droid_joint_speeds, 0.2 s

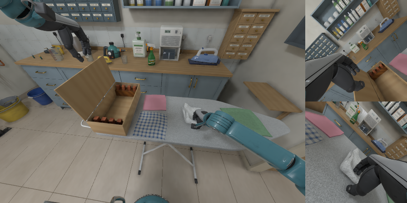R joints 43 44 -54 114 19 -74 60, 515 -208 897, 11 0 -99, 99 -3 11, 44, tips 15 17 124, 21 76 126, 4 76 126. L joints 106 61 -60 113 72 -92 46, 501 296 1268, 21 0 -98, -98 0 -21, 30, tips 15 -24 124, 21 -69 126, 4 -69 126. Torso joints 334. Base. Head 6 43. Camera 141 8 1395, 73 7 -68, 10 -99 0

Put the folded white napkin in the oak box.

[0.04, -0.03, 0.00, -0.06, 0.07, -0.02, -0.05, 0.56, 0.000, 0.000, 0.000, 0.000, -0.008, 0.000, 0.000, 0.000, 0.000, 0.00, 0.00, 0.00, 0.00, 0.00, 0.00, 0.00, 0.68, 0.000, 0.000, 0.000, 0.000, 0.000, 0.000, 0.000, 0.000, 0.000, 0.000, 0.000, 0.000, 0.00, 0.00, 0.00]
